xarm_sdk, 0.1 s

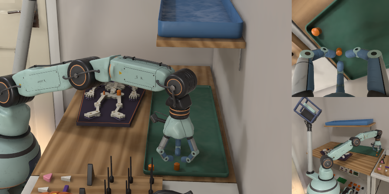R 596 -332 37, -1 0 -100, 88 47 -1, 28, tips 0 -21 132, 19 11 132, -19 11 133. Base. Camera 566 -1541 745, -5 92 -38, 100 6 1
arm.set_servo_cartesian([596.2, -332.2, 36.6, -179.7, -0.4, 118.0])
arm.set_gripper_position(165)
arm.move_thumb(0.0, -21.4, 132.0)
arm.move_index(19.1, 11.4, 132.3)
arm.move_middle(-18.8, 10.8, 132.6)
base.move(0.0, 0.0, 0.0)

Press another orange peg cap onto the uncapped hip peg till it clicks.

arm.set_servo_cartesian([595.5, -335.2, 29.1, -180.2, -0.2, 118.0])
arm.move_thumb(0.0, -21.3, 132.1)
arm.move_index(19.2, 11.4, 132.3)
arm.move_middle(-18.8, 10.9, 132.5)
